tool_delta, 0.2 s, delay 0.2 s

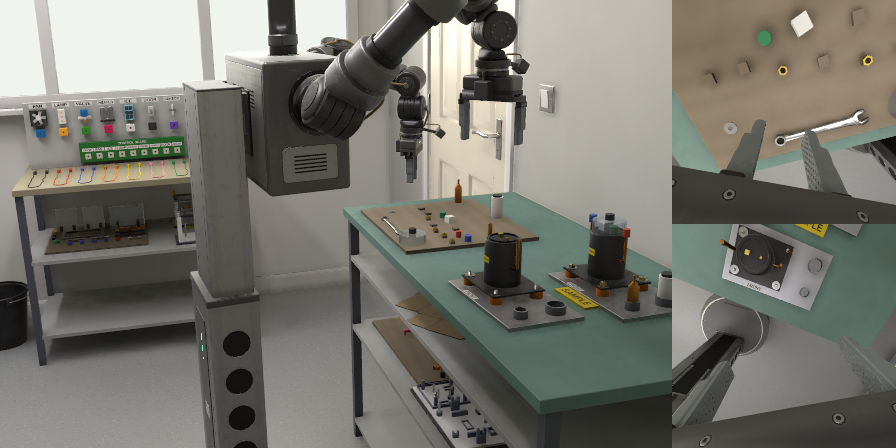R 304 273 1554, 0 100 0, 76 0 -65, 110. L 211 518 2282, -1 100 0, -29 0 -96, 39. Base. Camera 666, -1 28 96, 100 3 0

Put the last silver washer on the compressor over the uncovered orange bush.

R500500500 L459445547500501465500 B500500500
